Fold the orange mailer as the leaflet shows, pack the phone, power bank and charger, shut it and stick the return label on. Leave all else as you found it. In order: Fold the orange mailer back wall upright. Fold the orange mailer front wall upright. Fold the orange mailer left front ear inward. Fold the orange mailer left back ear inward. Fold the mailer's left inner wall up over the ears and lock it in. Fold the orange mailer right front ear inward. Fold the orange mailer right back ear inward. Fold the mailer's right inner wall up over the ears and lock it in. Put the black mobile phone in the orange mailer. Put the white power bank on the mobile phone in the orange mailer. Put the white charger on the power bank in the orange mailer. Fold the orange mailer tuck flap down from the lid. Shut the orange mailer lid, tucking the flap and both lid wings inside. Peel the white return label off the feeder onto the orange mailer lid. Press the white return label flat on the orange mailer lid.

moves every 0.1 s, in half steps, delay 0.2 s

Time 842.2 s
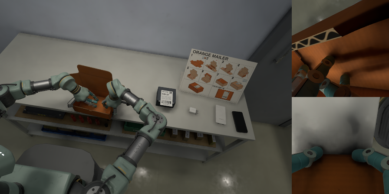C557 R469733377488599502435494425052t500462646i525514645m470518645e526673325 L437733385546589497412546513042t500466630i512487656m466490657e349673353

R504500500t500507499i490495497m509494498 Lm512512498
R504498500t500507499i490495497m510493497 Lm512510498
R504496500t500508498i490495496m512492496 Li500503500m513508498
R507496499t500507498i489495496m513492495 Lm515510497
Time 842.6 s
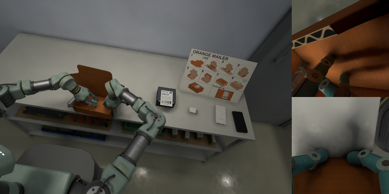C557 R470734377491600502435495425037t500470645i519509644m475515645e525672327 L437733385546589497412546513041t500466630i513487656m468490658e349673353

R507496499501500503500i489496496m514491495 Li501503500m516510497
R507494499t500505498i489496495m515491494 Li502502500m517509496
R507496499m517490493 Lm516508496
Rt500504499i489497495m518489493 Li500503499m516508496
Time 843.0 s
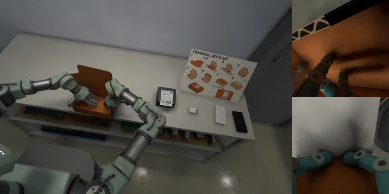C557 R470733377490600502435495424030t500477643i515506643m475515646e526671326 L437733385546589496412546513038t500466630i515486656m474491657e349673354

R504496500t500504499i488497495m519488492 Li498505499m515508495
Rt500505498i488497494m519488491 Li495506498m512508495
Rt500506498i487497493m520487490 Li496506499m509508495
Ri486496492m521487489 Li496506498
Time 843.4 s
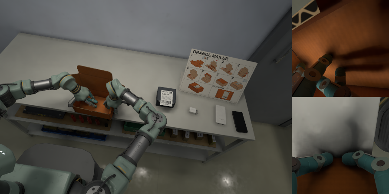C557 R471733377490599502435495424027t500479643i514504643m476515646e526672326 L437733385546589496412546512031t500466630i516485656m487491655e349673354

Rt500506497m522487489 Li496506498
Rt500506497i486497492m521487489 Li496506498m503509496
Rt500506497i486497492m520488489 Lm503510496
Ri486497492m519488489 Li497505499m501509497
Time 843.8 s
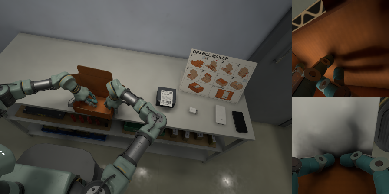C557 R471734377490599502435495424019t500482642i511501641m480512644e526672326 L437733385546589496412546512029t500466630i514487655m489490654e349673354

Rt500510496i482494490m522487487 Lm499509499
Rt500511496i481494490m521487487 Li497505499m502511498
R497492501t500510497i482495490m519488488 Lm497508500
Rt500510496i481495489m520488487 Li496506499m498509500
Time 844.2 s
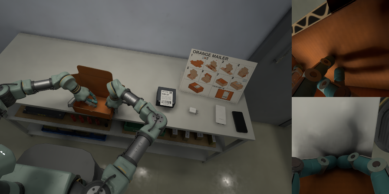C557 R471734377490599502435495425007t500486640i507498639m488507642e527672325 L438733385545589495412546512028t500466630i512488655m488491653e349673354

Rt500513494i479494486m523486484 Lm498510500
Rt500514493i478493485 Li498505499
Rm524486483 Lm500512499
Rt500514492i477493484m524485482 Lm500512498
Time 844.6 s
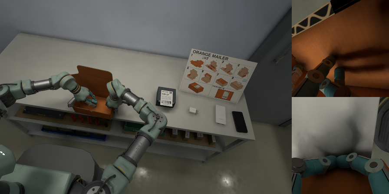C557 R472733377490600502434495425006t500488642i506497641m489507643e527671325 L438733385545589496412546512026t500466630i511489655m488491654e349673354

Rt500515492 Li500503500m499512498
Lm498512498
Li500502500m498513498
R497498501501500503500t500513493i479494486m522486484
R497496501503500508500t500509495i483496490m518489488
R499496502503500517500t500506497i486498493m514491491 Lm497514498
R500496504505498527500t500504498i489500495m512492493 Li501501500
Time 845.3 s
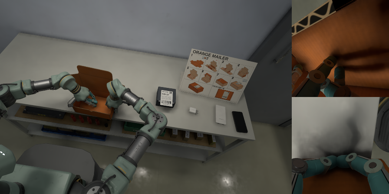C557 R472733377490599502434495425005t500488642i506497641m489508644e527671325 L438733385545589496412546512025t500466630i510490655m489492654e349673354

R500496504507498532500t500503499i490500496m511492494 Lm496514498
R499496506508498535500t500502499i491501497m509493494 Li501500500
R499496506508500535500t500501499i492502497m509493494 Li502499500m494513499
R501496507506500534500t500501499i492502497m508493494 Li503499501
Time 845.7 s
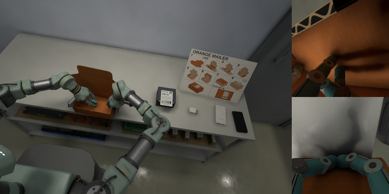C557 R472733377478597504435489425007t500487643i507498642m488509645e531675322 L438733385545589496412546513025t500466630i510490655m488492654e349673354

R499496506506500529500i493503498m508494495 L496524494i502498501m494512500
R498496504506500520500t500501500 L503518493m495513499
L510512492i500499500m493512499
R495494502i493503498m508494495 L518502490m497513498
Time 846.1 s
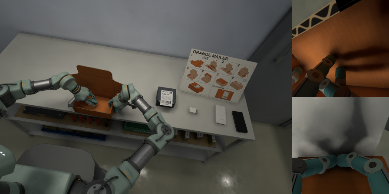C557 R472733378460591508438479424009t500486643i507497642m487509646e536681316 L438733385545589496412545512027t500466630i513489656m487493655e349673354

L519490491m495509499
L515464491497502503500m495507499
L508436493499504502500m498501500
Rt500499500i496504500m507495496 L502410486512516499500m497494502
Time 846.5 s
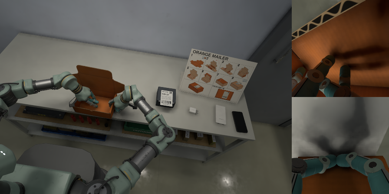C557 R472733378456589509439478424009t500486644i507497642m487509646e537682314 L440732384544590495411544512028t500466630i513488655m485503654e352672354

Rt500497502i499506502m503497498 L497406477522532495500m500490502
R499498502499496502500t500496501i500507502m502498498 L497416468535548492500m502490501
R500498509499494502500t500498501i499506502m503497498 L496426465541558492500m503492500
R501498516499492502500t500500499i498505501m505496497 L497434463545562492500
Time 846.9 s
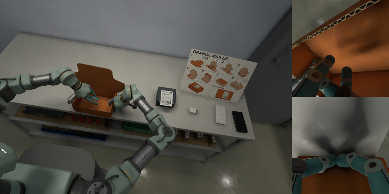C557 R472732379456589510439478424011t500484644i507497642m486509646e537682314 L441720382544590496413544522030t500466630i513488656m482500655e351664355

R502498514500494500500t500502499i497503500m507495496 L497444468540554494500e479460497
R500498509t500503499i496502499m508494495 L497464479526534496500
Rt500503499i495502498m509494495 L499484488
Rt500503499i494501498m510493494
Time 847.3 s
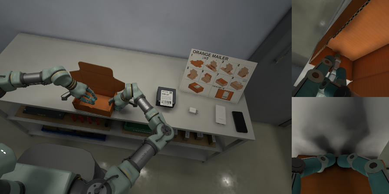C557 R472732381455589507442477422012t500483644i507499643m485510647e535681316 L441708377548588503429537560029t500466630i513488656m485493655e345657354

Rt500501500i496503499m508495496
Rt500499500i497504500m507496496 L498500499
R495496491500502500500 L498506504493492501500
R495496487500504500500 L498514510487484500500
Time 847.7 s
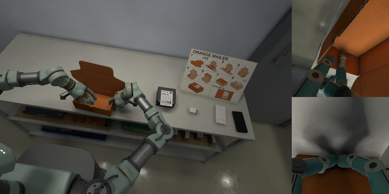C557 R472732381455589507443477421010t500485644i507499642m484509646e535681316 L441706376548587504433534566029t500466630i513488656m485493655e345655354

R495498487t500497502i500505502m504497498 L499522513482478501500
L499516511487482500500
R499498502500498500500t500498501 L500492496506506501500
R500496509500496500500 L498466479525530498500
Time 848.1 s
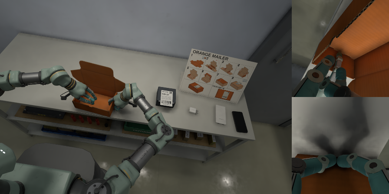C557 R472732380456589508441478422011t500484644i507499643m484509646e535681316 L441708377548588502429538559029t500466630i513488656m485493655e345657354

R500496509 L496458474532540497500
L497466479525532498500
R500498500500498500500 L497480488513518500500
Rt500501500i498503500m505496497
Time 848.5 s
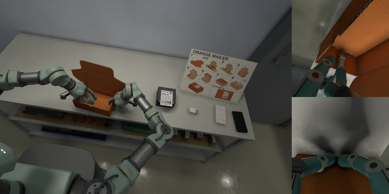C557 R472732381455589507443477421013t500482645i508500644m484510647e534681317 L441705376549587505435532569029t500466630i513488656m485493655e344655354

Rt500502499i497502499m506496496
R499496497i496502499m507495496
hold
hold
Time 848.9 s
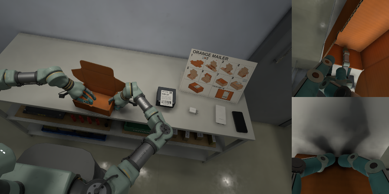C557 R472733382455589506443477421013t500482645i508500644m484510646e534681317 L441703374549587506441528576029t500466630i513488656m485493655e343653354

Lt500505504i498502496m503501497
Lt500515510i496504484m504502484
Lt500523513i498505465m501499465
Lt500523511i508499460m495496459
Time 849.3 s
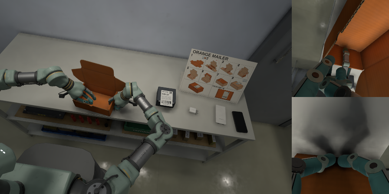C557 R472732381456589506443477421012t500483645i507500643m484509646e534681317 L441703374549587506441528576027t500467631i512489655m486493654e343653354

Lt500521509i510496470m492494471
Lt500518509i502496484m500498483
Lt500509504i503497497m497498497
Lt500504501i501499497m498499498
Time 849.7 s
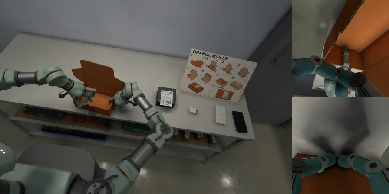C557 R472732381456589506443477421012t500483644i507500643m484509646e534681317 L441703374549587506441528576012t500490643i514493615m486492614e343653354

Rm507496497 L503498497499500497500
Ri498503500 L514504493497500492500t500501500
Rm506496497 L531512490493502486500
Rm506497497 L555522481489504475500
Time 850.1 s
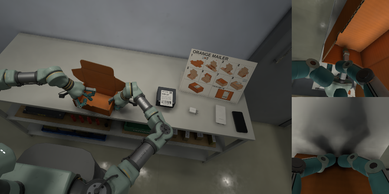C557 R472732381456589506443477421012t500483644i507500643m484509646e534681317 L441703374549587506441529576009t500500647i516491609m484491609e343653354

Rt500500501 L577530476485504466500
L589536470483504461500
L587536474484504464500
Rt500499500 L569532479488504473500
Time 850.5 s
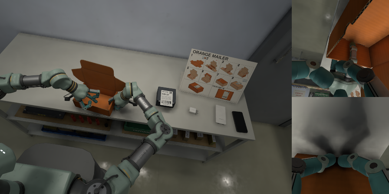C557 R472732381456589506443477421012t500483645i507500643m484509646e534681317 L450706372560580500447540575009t500500647i516491608m483491608e346662354

Ri498503500 L550528488495502482500
L534526494
Rt500499500i500504501m504497498 L524526496
L514524498500500500500
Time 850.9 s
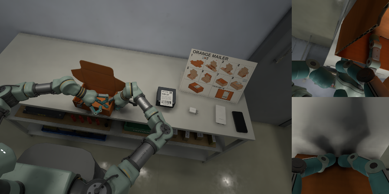C557 R472732382455589506443477421013t500483645i507500643m484510646e534681317 L463712368573568492457555572009t500500647i516491608m483491608e352676354

Rm503497498 L505522498
L499520497
L497522497t500504502
L498524495t500507504
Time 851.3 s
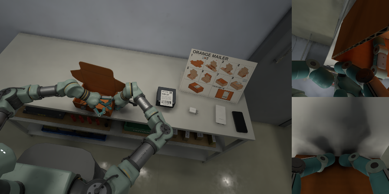C557 R472733381456589507443477421014t500482645i509501644m484509646e534681317 L467716368574567492458555572011t500497645i516491608m483491608e355679353

L498526495t500508505
L499524493t500510507
Lt500515509
Lt500516509
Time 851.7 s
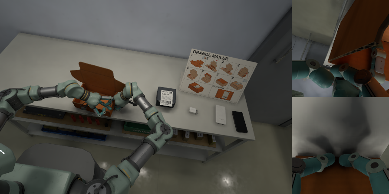C557 R472732381456589507443478421014t500482645i509501644m484509646e534681317 L467718369575566493458555572015t500490641i516491608m483491608e355680353

Lt500519510
Lt500520510
L498520490t500521511
Lt500522511
